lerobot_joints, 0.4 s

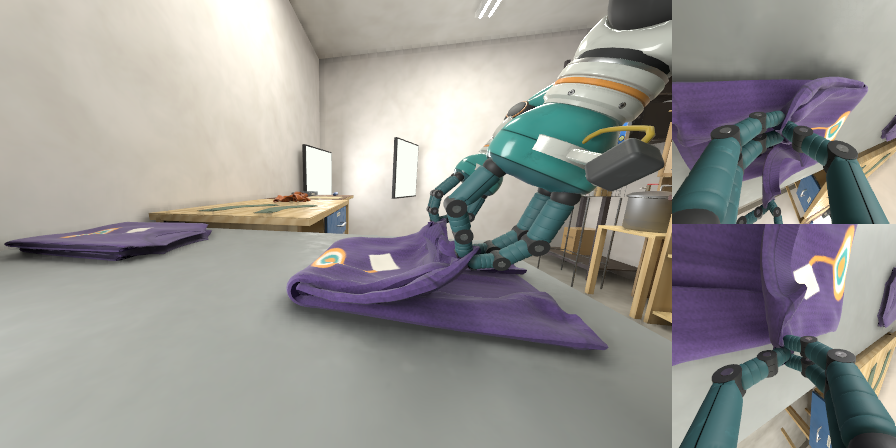R joints 60 115 -56 96 148 -49 -70, 489 -457 93, 37 46 -81, 51 63 59, 0, tips 0 -2 140, 12 6 145, -12 7 144. L joints 154 -19 -93 57 -76 84 153, 323 -291 94, 45 14 -88, 57 72 40, 0, tips 0 5 142, 12 -7 145, -12 -7 144. Torso joints 386. Base. Head -28 10. Camera 178 -44 167, 87 -46 -17, -47 -88 0
{"right_j1.pos": 60.4, "right_j2.pos": 115.0, "right_j3.pos": -56.0, "right_j4.pos": 96.0, "right_j5.pos": 148.1, "right_j6.pos": -49.5, "right_j7.pos": -69.9, "right_grip.pos": 0, "right_thumb_x.pos": 0.0, "right_thumb_y.pos": -1.8, "right_thumb_z.pos": 140.2, "right_index_x.pos": 11.5, "right_index_y.pos": 6.1, "right_index_z.pos": 144.5, "right_middle_x.pos": -11.5, "right_middle_y.pos": 6.8, "right_middle_z.pos": 144.1, "left_j1.pos": 154.2, "left_j2.pos": -19.3, "left_j3.pos": -93.1, "left_j4.pos": 57.1, "left_j5.pos": -76.3, "left_j6.pos": 84.5, "left_j7.pos": 153.0, "left_grip.pos": 0, "left_thumb_x.pos": 0.0, "left_thumb_y.pos": 4.9, "left_thumb_z.pos": 141.9, "left_index_x.pos": 11.5, "left_index_y.pos": -7.4, "left_index_z.pos": 144.5, "left_middle_x.pos": -11.5, "left_middle_y.pos": -7.1, "left_middle_z.pos": 144.3, "t1.pos": 386.2, "forward.pos": 0.0, "left.pos": 0.0, "turn_left.pos": 0.0, "pan.pos": -28.0, "tilt.pos": 10.1}

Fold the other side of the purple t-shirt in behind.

{"right_j1.pos": 58.7, "right_j2.pos": 118.2, "right_j3.pos": -57.5, "right_j4.pos": 96.3, "right_j5.pos": 146.9, "right_j6.pos": -51.0, "right_j7.pos": -71.2, "right_grip.pos": 0, "right_thumb_x.pos": 0.0, "right_thumb_y.pos": 18.2, "right_thumb_z.pos": 126.8, "right_index_x.pos": 11.5, "right_index_y.pos": -13.2, "right_index_z.pos": 133.5, "right_middle_x.pos": -11.5, "right_middle_y.pos": -13.3, "right_middle_z.pos": 133.7, "left_j1.pos": 152.6, "left_j2.pos": -19.1, "left_j3.pos": -90.3, "left_j4.pos": 57.8, "left_j5.pos": -76.3, "left_j6.pos": 79.2, "left_j7.pos": 155.2, "left_grip.pos": 0, "left_thumb_x.pos": 0.0, "left_thumb_y.pos": -18.9, "left_thumb_z.pos": 126.6, "left_index_x.pos": 11.5, "left_index_y.pos": 13.7, "left_index_z.pos": 133.4, "left_middle_x.pos": -11.5, "left_middle_y.pos": 12.7, "left_middle_z.pos": 134.0, "t1.pos": 386.2, "forward.pos": 0.1, "left.pos": 0.1, "turn_left.pos": 0.0, "pan.pos": -27.9, "tilt.pos": 10.1}
